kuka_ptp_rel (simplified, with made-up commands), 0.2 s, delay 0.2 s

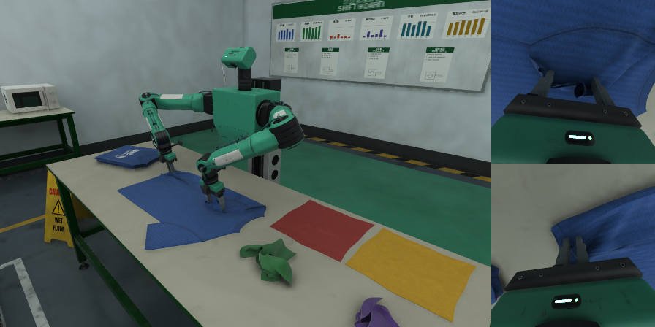R joints 91 57 -117 127 85 -73 69, 387 -253 823, -19 0 -98, -2 100 0, 13. L joints 98 44 -123 117 93 -66 70, 448 205 822, -18 0 -98, -2 100 1, 76. Torso joints 608. Base. Camera 1148 1065 1459, -67 -64 -37, -70 72 0

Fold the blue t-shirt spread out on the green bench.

R: PTP_REL {A1 -0.03, A2 -0.53, A3 0.55, A4 -1.88, A5 0.89, A6 -0.22, A7 -1.47}
L: PTP_REL {A1 -0.43, A2 -0.90, A3 0.93, A4 -3.17, A5 1.32, A6 -0.71, A7 -2.35}
